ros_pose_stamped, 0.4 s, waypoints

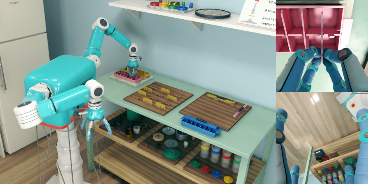R 391 -315 206, 0 0 -100, 0 100 0, 126, tips 0 -73 123, 72 0 123, 0 72 123, -72 0 123. L 191 647 75, 0 -1 -100, 89 46 0, 0, tips 0 7 122, 7 0 123, 0 -7 122, -7 0 122. Base. Camera 989 -1382 1006, -31 84 -44, 93 36 2
right_pose: {position: {x: 0.3906, y: -0.3145, z: 0.2060}, orientation: {x: -0.001, y: 1.000, z: 0.000, w: 0.000}}
right_gripper: {position: 0.1261}
right_thumb: {thumb_x: 0.0000, thumb_y: -0.0726, thumb_z: 0.1232}
right_index: {index_x: 0.0724, index_y: 0.0000, index_z: 0.1233}
right_middle: {middle_x: 0.0000, middle_y: 0.0724, middle_z: 0.1233}
right_ring: {ring_x: -0.0724, ring_y: 0.0000, ring_z: 0.1233}
left_pose: {position: {x: 0.1908, y: 0.6473, z: 0.0746}, orientation: {x: 0.520, y: 0.854, z: -0.003, w: 0.001}}
left_gripper: {position: 0.0003}
left_thumb: {thumb_x: 0.0000, thumb_y: 0.0068, thumb_z: 0.1221}
left_index: {index_x: 0.0068, index_y: 0.0000, index_z: 0.1228}
left_middle: {middle_x: 0.0000, middle_y: -0.0069, middle_z: 0.1224}
left_ring: {ring_x: -0.0072, ring_y: 0.0000, ring_z: 0.1223}
base: {forward: 0.0000, left: 0.0000, turn_left: 0.000}

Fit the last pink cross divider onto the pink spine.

right_pose: {position: {x: 0.3908, y: -0.3145, z: 0.2059}, orientation: {x: -0.001, y: 1.000, z: 0.000, w: 0.000}}
right_middle: {middle_x: 0.0000, middle_y: 0.0723, middle_z: 0.1233}
right_ring: {ring_x: -0.0723, ring_y: 0.0000, ring_z: 0.1233}
left_pose: {position: {x: 0.1910, y: 0.6478, z: 0.0527}, orientation: {x: 0.519, y: 0.854, z: -0.002, w: 0.001}}
left_gripper: {position: 0.0000}
left_thumb: {thumb_x: 0.0000, thumb_y: -0.0127, thumb_z: 0.1080}
left_index: {index_x: -0.0222, index_y: 0.0000, index_z: 0.0987}
left_middle: {middle_x: 0.0000, middle_y: 0.0212, middle_z: 0.0994}
left_ring: {ring_x: 0.0208, ring_y: 0.0000, ring_z: 0.1003}
base: {forward: -0.0001, left: 0.0000, turn_left: 0.000}
